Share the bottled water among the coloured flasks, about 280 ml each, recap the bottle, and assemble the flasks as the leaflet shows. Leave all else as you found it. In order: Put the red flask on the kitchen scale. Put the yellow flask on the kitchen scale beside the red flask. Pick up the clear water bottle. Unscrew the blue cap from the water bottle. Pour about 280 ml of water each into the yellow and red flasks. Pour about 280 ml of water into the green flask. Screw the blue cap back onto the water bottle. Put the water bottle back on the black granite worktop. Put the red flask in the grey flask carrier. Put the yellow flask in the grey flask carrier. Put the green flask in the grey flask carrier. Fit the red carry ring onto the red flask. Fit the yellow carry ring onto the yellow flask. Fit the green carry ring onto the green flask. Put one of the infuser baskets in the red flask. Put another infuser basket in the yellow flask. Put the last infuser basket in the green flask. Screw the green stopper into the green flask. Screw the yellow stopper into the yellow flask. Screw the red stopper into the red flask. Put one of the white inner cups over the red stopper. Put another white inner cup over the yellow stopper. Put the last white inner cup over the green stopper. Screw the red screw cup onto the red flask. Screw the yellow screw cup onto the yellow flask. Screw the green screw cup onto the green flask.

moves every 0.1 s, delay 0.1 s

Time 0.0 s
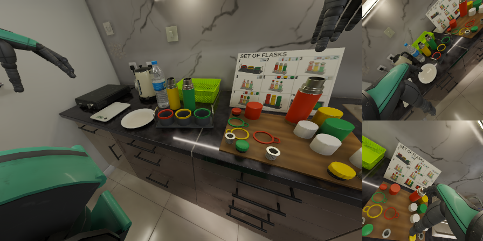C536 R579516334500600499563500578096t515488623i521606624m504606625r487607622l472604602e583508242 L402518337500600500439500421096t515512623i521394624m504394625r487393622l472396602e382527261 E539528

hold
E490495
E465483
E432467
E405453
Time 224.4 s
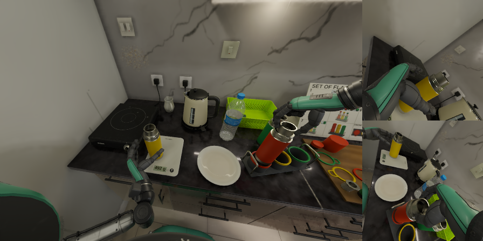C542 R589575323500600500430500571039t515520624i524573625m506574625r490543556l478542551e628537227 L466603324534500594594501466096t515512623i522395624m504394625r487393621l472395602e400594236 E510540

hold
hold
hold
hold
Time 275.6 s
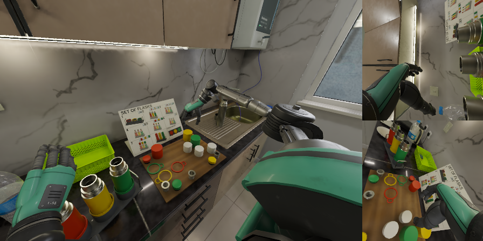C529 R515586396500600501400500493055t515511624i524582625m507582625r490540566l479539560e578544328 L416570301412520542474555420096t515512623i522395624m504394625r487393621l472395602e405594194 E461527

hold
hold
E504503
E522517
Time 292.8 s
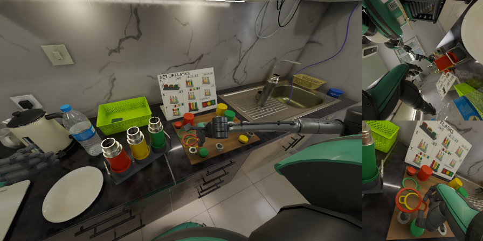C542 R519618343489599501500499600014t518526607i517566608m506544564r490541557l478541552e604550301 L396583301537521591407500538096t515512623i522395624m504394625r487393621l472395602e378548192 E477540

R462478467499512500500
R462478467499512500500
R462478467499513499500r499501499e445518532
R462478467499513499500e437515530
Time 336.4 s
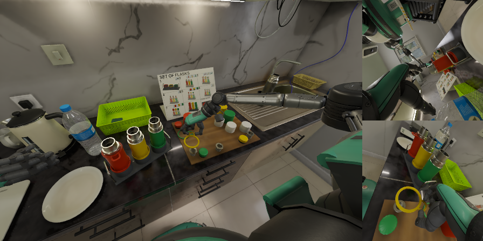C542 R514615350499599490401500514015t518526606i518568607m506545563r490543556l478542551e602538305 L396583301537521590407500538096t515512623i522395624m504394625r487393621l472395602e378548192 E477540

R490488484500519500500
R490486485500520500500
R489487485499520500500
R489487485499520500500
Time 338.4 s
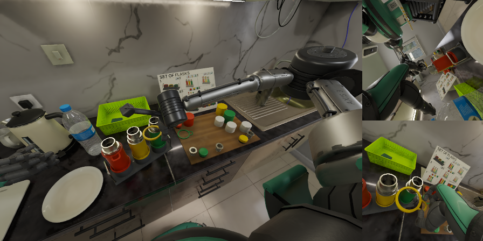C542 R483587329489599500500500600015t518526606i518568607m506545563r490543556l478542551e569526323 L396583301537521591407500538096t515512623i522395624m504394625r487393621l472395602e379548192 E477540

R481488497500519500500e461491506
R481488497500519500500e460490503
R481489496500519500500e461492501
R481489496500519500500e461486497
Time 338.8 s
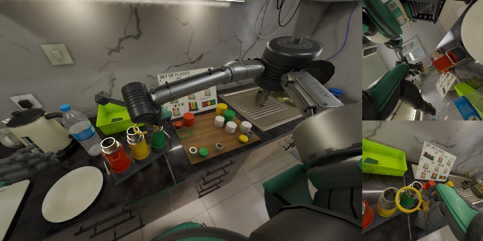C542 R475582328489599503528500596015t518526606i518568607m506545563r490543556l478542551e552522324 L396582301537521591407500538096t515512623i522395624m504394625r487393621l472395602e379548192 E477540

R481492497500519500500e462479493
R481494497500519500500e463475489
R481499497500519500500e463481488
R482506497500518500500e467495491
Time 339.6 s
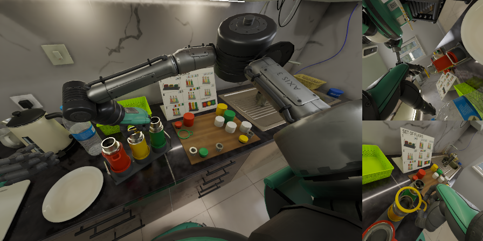C542 R462585326492599507567500574015t518526606i518568607m506545563r490543556l478542551e529517319 L396583301537521591407500538096t515512623i522395624m504394625r487393621l472395602e379548192 E477540

hold
R500499500
hold
hold
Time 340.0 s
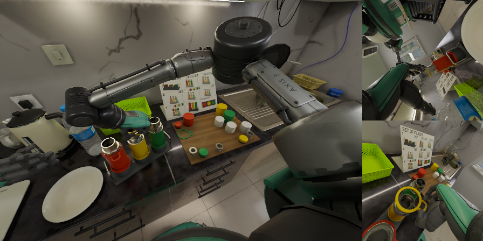C542 R462586326492599507567500574015t518526606i518568607m506545563r490543556l478542551e529517319 L396583301537521590407500538096t515512623i522395624m504394625r487393621l472395602e379548192 E477540

hold
hold
hold
hold
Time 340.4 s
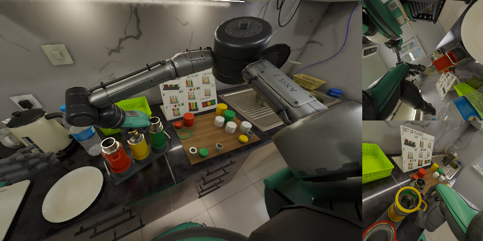C542 R462586326492599507567500574015t518526606i518568607m506545563r490543556l478542551e529517319 L396583301537521590407500538096t515512623i522395624m504394625r487393621l472395602e379548192 E477540

hold
hold
hold
hold
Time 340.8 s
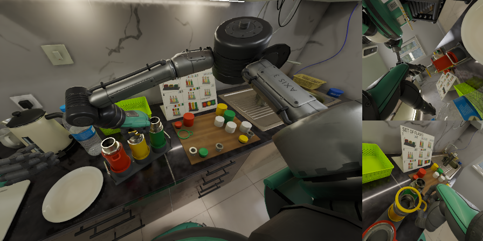C542 R462586326492599507567500574015t518526606i518568607m506545563r490543556l478542551e529517319 L396583301537521590407500538096t515512623i522395624m504394625r487393621l472395602e379548192 E477540

hold
hold
hold
hold
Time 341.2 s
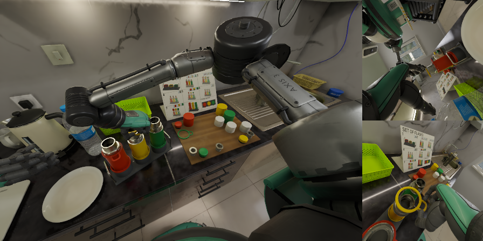C542 R462586326492599507567500574015t518526606i518568607m506545563r490543556l478542551e529517319 L396583301537521590407500538096t515512623i522395624m504394625r487393621l472395602e379548192 E477540

hold
hold
hold
hold
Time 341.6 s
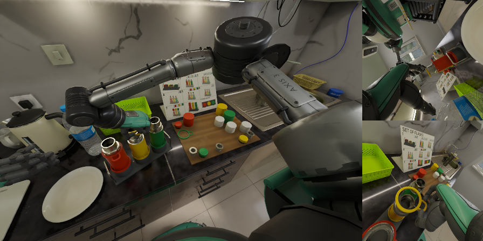C542 R462586326492599507567500574015t518526606i518568607m506545563r490543556l478542551e529517319 L396583301537521590407500538096t515512623i522395624m504394625r487393621l472395602e379548192 E477540

hold
hold
hold
hold
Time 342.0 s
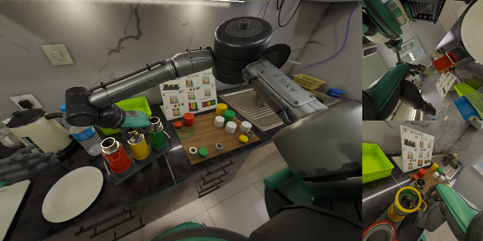C542 R462586326492599507567500574015t518526606i518568607m506545563r490543556l478542551e529517319 L396583301537521590407500538096t515512623i522395624m504394625r487393621l472395602e379548192 E477540

R500503498498500498500
R500506497496500496500
R500511498496500496500
R500514499
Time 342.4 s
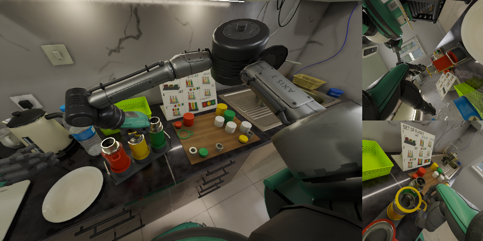C542 R462588325496600504567500574015t518526606i518568607m506545563r490543556l478542551e527519319 L396583301537521591407500538096t515512623i522395624m504394625r487393621l472395602e379548192 E477540

R500515500
R500513500
R500509500
R500506500
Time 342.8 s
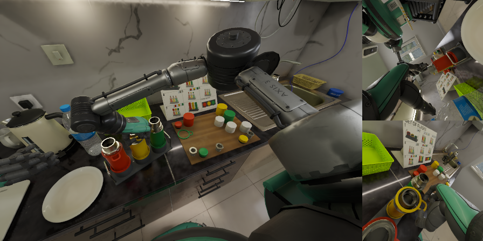C542 R462594325497600503567500574015t518526606i518568607m506545563r490543556l478542551e526522320 L396583301537521590407500538096t515512623i522395624m504394625r487393621l472395602e379548192 E477540

R500503500
R499502501
R499503501
R500504500
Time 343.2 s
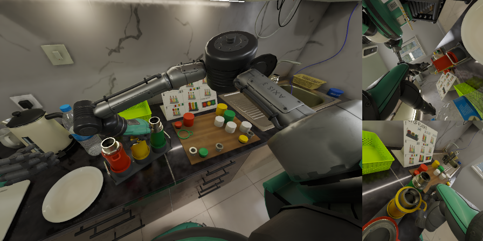C542 R462596326497600503567500574015t518526606i518568607m506545563r490543556l478542551e525522320 L396583301537521590407500538096t515512623i522395624m504394625r487393621l472395602e379548192 E477540

R500506500
R500509499501500501500
R501510499502500502500
R501509499502500502500
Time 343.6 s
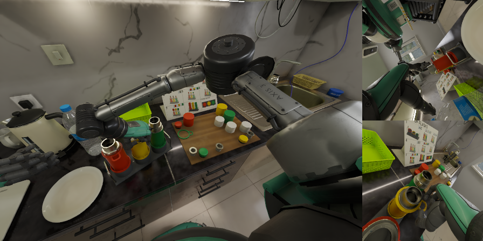C542 R462599325496600504567500574015t517526606i518568607m506545563r490543556l478542551e525524320 L396583301537521590407500538096t515512623i522395624m504394625r487393621l472395602e379548192 E477540

hold
R500501500
hold
hold
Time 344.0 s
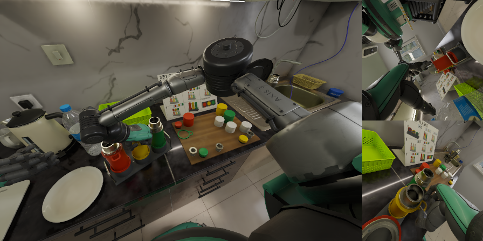C542 R462601325495600505567500574015t517526606i518568607m506545563r490543556l478542551e525525320 L396583301537521590407500538096t515512623i522395624m504394625r487393621l472395602e379548192 E477540

hold
hold
hold
hold
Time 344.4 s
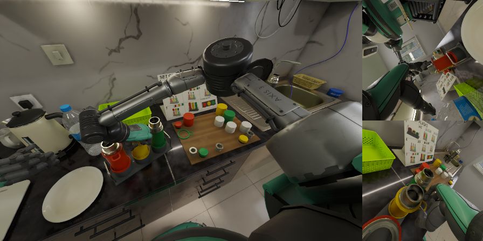C542 R462601325495600505567500574015t517526606i518568607m506545563r490543556l478542551e525525320 L396583301537521590407500538096t515512623i522395624m504394625r487393621l472395602e379548192 E477540

hold
R500499500i501495499
Rt500503499i500498499
Rt500499500i500500499
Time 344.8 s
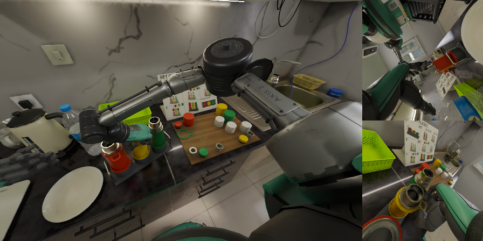C542 R462601325495600505567500574015t517527606i518568608m506545563r490543556l478542551e525525320 L396583301537521590407500538096t515512623i522395624m504394625r487393621l472395602e379548192 E477540

Ri500501500
R499501496t500498500i500502500
R497503492t500497500i500503500m500500501
R496502489t499492501i499508500m500499505r500499502l500500503
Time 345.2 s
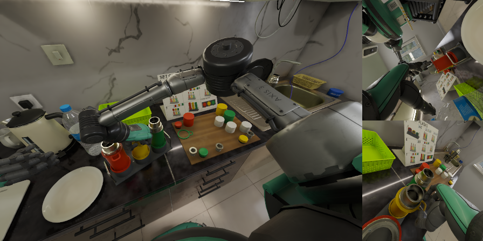C542 R462601324495600505567500574017t517525606i518569607m506545563r490543556l478542551e524525320 L396583301537521590407500538096t515512623i522395624m504394625r487393621l472395602e379548192 E477540

R496499490t497487506i497513506m500500506r500498506l501498505
R498491495t497485513i498517515m500500506r500498504l500499503e499493498
R503484500t499485516i499518517m500500506r500498506l501498505e504487499
R516480506t501483512i500514511m500499505r500499505e519485504
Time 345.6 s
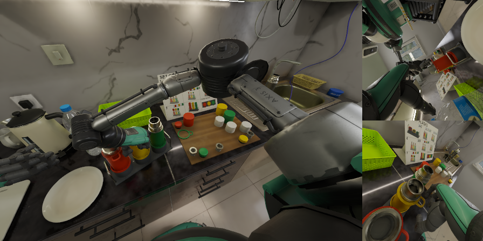C542 R460599321494600505567500574039t515511616i515586618m506544569r490541561l478540555e524523319 L396583301537521590407500538096t515512623i522395624m504394625r487393621l472395602e379548192 E477540

R531482511499499500500t501487506m500499504
R540494515499499499500i500504500m500500502l500500502
R542504517499499499500t499497500i500502500r500500501
R541512518499499499500r500500501
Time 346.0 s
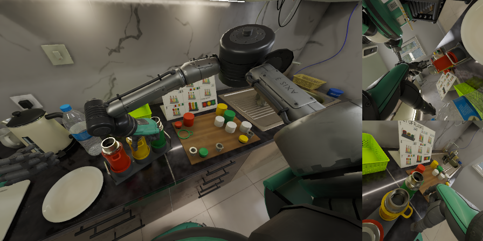C542 R473594326495600504566500575059t516496625i515597625m506543574r490540565l479539559e539520323 L396583301537521590407500538096t515512623i522395624m504394625r487393621l472395602e379548192 E477540

R539514519499499498500e537501504
R537517524e535502502
R536517530500499498500e535505501
R532518537499499499500e531507500
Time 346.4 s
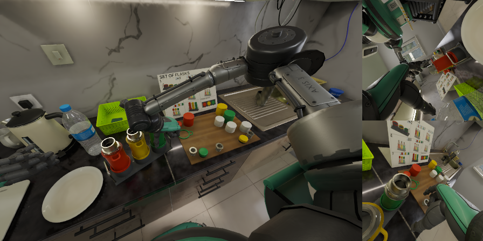C542 R490601336497600503565500576061t515495624i515598625m506544574r490540566l478539560e555521324 L396582301537521590407500538096t515512623i522395624m504394625r487393621l472395602e379548192 E477540

R527518540499499499500e524506499
R520516540500499499500e515505499
R514515539500499499500
R510516541500499499500
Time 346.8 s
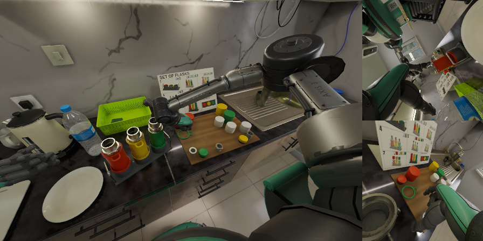C542 R501608352498600501564501577061t515495624i515598625m506544574r490540566l478539560e562524324 L396582301537521590407500538096t515512623i522395624m504394625r487393621l472395602e378548192 E477540

R511522542500499499500
R510529537500499499500
R508534529
R503531516
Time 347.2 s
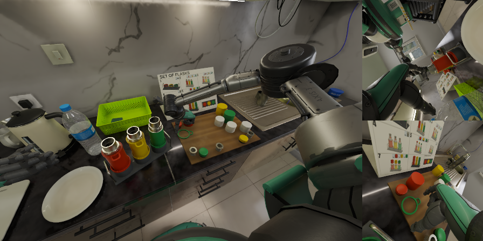C542 R505618369500600500563500578061t515495624i515598625m506544574r490540566l478539560e561531325 L396582301537521591407500538096t515512623i522395624m504394625r487393621l472395602e379548192 E477540

R500523506e497518501
R499512501e500512500
hold
R500500499
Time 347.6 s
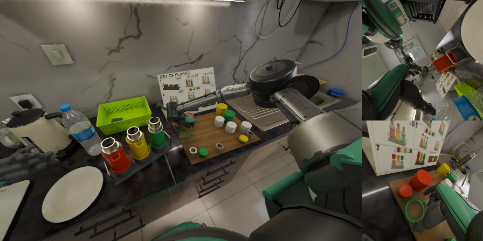C542 R506627372500600500563500578061t515495624i515598625m506544574r490540566l478539560e560537325 L396583301537521590407500538096t515512623i522395624m504394625r487393621l472395602e379548192 E477540

hold
hold
hold
hold
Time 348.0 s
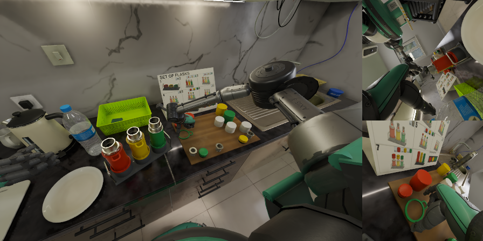C542 R506627372500600500563500578061t515495624i515598625m506544574r490540566l478539560e560537325 L396583301537521590407500538096t515512623i522395624m504394625r487393621l472395602e379548192 E477540

hold
hold
hold
hold
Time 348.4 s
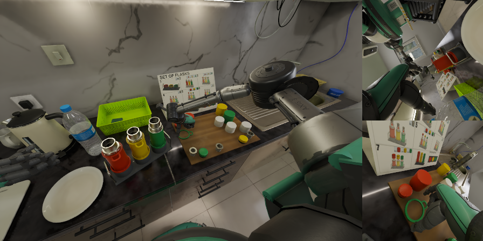C542 R506627372500600501563500578061t515495624i515598625m506544574r490540566l478539560e560537325 L396583301537521590407500538096t515512623i522395624m504394625r487393621l472395602e379548192 E477540

hold
hold
hold
hold
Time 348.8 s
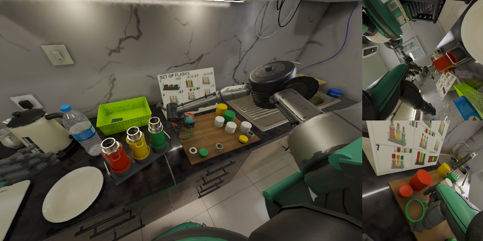C542 R506627372500600501563500578061t515495624i515598625m506544574r490540566l478539560e560537325 L396583301537521590407500538096t515512623i522395624m504394625r487393621l472395602e379548192 E477540

hold
hold
hold
hold
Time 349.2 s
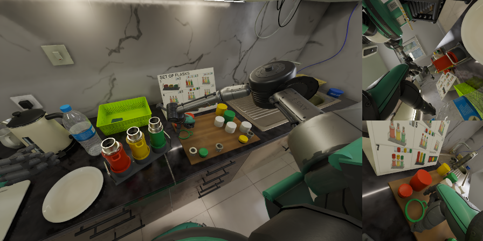C542 R506627372500600501563500578061t515495624i515598625m506544574r490540566l478539560e560537325 L396583301537521590407500538096t515512623i522395624m504394625r487393621l472395602e379548192 E477540

R500501500i500499500
R500506500500498500500t500501500
R500512500500497499500t500506501i500494501m500500499r500500499l501500499
R501515499t500502500i500498500m500500501r500500501l501500500
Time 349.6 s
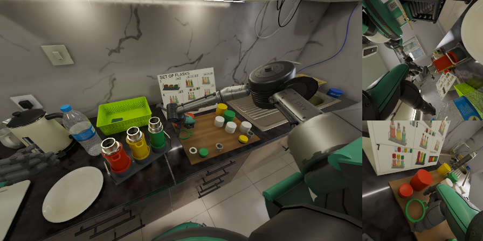C542 R506629372500600500561500579059t515496624i515597625m506544574r490540566l478539560e559538325 L396583301537521590407500538096t515512623i522395624m504394625r487393621l472395602e379548192 E477540

R500514500500499500500t500501500i500498500m500500501r500501500
R500509500t500505501i500495501m500500499r500500499l500500499
Rt501500500i500499500m500500499r500500499l500499500
Rt500504500i500496500l500500499
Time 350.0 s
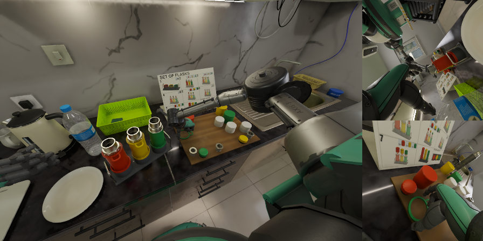C542 R506634371500600500560500580053t515500625i515592626m506544574r490540565l479539559e558540325 L396583301537521590407500538096t515512623i522395624m504394625r487393621l472395602e379548192 E477540

Rt500507500i500493500m500500497r500500497l500500498
R500499500t500499499i500503499m500500501r500500501l500500501
hold
Rl500500502
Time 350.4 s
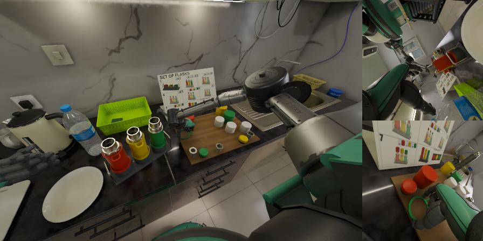C542 R506634371500600500560500580049t515503625i515590626m506544573r490540565l479539558e558540325 L396583301537521590407500538096t515512623i522395624m504394625r487393621l472395602e379548192 E477540

Rt500501500i500499500
R500500500t500505498i500494496
R500501500t500506499i500496501
Rt500509501i500492501m500500498r500500498l501500498
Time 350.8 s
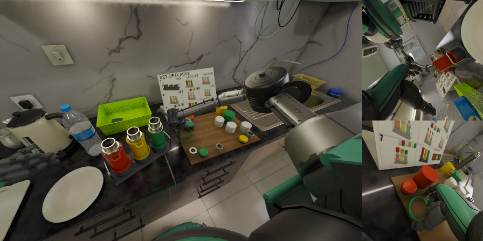C542 R506634372500600500560500580048t515503624i515589624m506544574r490540566l478539560e558540325 L396583301537521590407500538096t515512623i522395624m504394625r487393621l472395602e379548192 E477540

Rt500501498i500499498m499500500r499500500l501500500
Rt500502500i500497499
Rt500505500i500495499m500500499r500500499l500500499
R502500500500505500500t500506501i500494500m501500497r500500497l500500497
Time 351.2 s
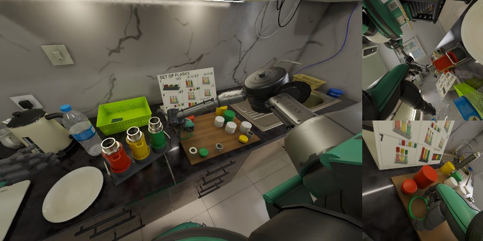C542 R506634372500600500560500580043t515507623i515587623m505544574r490540566l479539559e558541325 L396583301537521590407500538096t515512623i522395624m504394625r487393621l472395602e379548192 E477540

R503500500500510500500t500505500
R504501500500515500500m500500497r500500497l501500497
R504501500500517500500t500504500i500497500m500500497r500500497
R504501501500518500500t501505500i501496499m500500497l501501498e488505501
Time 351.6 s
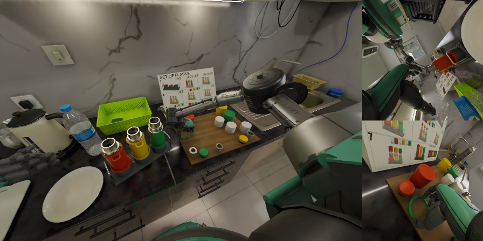C542 R507634372500600500573500569038t515510623i515582623m506544570r490540562l479539556e556542326 L396583301537521591407500538096t515512623i522395624m504394625r487393621l472395602e379548192 E477540

R505501501500518500500t501506500i501494499m500500497r500500497l500501498e488504501
R505501501500518500500m500500497l500500498
R505501500500518500500i500496500m500500497r500501497l500500498
R505501500500518499500m500500497l500501498
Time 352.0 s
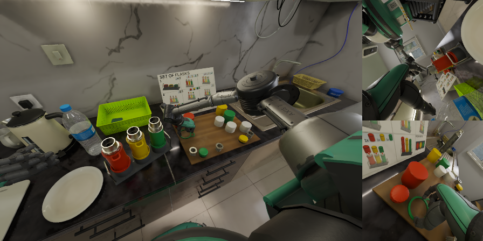C542 R509634372500600501588500547036t515511624i516581623m506544567r490540559l479540553e552544326 L396583301537521591407500538096t515512623i522395624m504394625r487393621l472395602e379548192 E477540

R505501501500518499500m500500497
R505501501500518500500m500501498r500501499l500501499
R505501501500518500500r500501499l500501499
R505501501500517500500m500501499
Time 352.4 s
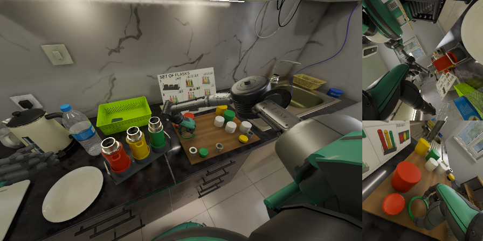C542 R511634372500600501597500523036t515512624i515581623m506544563r490541557l478541552e549547325 L396583301537521591407500538096t515512623i522395624m504394625r487393621l472395602e379548192 E477540

R504501500500514499500r500501499
R503501500500509499500r500501499
hold
R500501501500501500500r499501499
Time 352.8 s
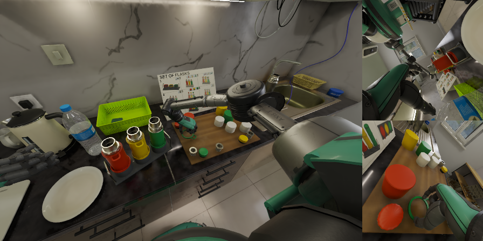C542 R513634372500600501600500505036t515512624i515581623m506545563r490542556l478542551e547549325 L396583301537521591407500538096t515512623i522395624m504394625r487393621l472395602e379548192 E477540

R500501500
R500501500
hold
Rt498505500
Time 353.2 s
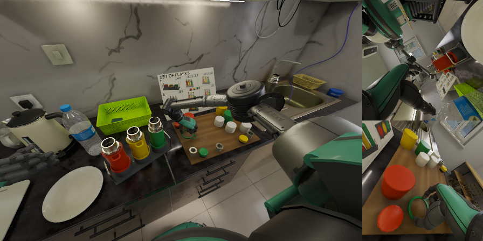C542 R512634372500600501600500505036t515512624i515581623m506545563r489543556l478542551e547549325 L396583301537521591407500538096t515512623i522395624m504394625r487393621l472395602e379548192 E477540

Rt500502500i500498500
R500500500t500499500i500500501
Ri500501502
R500500500t500498501i500502503
